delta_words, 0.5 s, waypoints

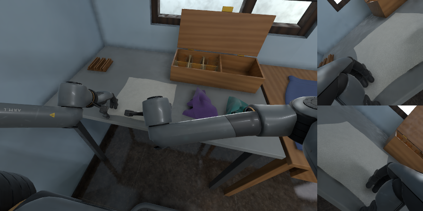R 2 486 341, -1 100 -1, 23 1 97, 41, tips 17 18 124, 26 75 125, 6 76 125, -13 40 67. L -216 489 396, -1 100 -1, -24 -1 -97, 41, tips 17 -18 124, 26 -76 125, 6 -76 125, -13 -40 66. Base. Head 12 49. Camera 507, 0 75 66, 100 0 0

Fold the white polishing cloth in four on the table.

R down 3 tipaway 0 open 1t500499499i500500500m500500500r500500500 L down 4 close 1t500500500i500499500m500500500r500500500 B500500500 E500499
